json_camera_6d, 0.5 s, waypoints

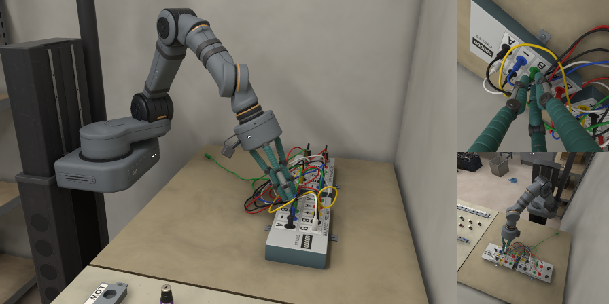R 144 99 958, 45 89 11, -77 32 54, 14. Base. Camera 1340, 1 -93 -36
{"arm": {"position": [0.144, 0.099, 0.958], "rotation": [-0.446, 0.332, -0.831, -0.775, 0.322, 0.544], "gripper": 0.014}, "base": [0.000, 0.000, 0.000]}

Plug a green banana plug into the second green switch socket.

{"arm": {"position": [0.111, 0.003, 0.950], "rotation": [-0.466, 0.351, -0.812, -0.789, 0.250, 0.561], "gripper": 0.014}, "base": [0.000, 0.000, 0.000]}
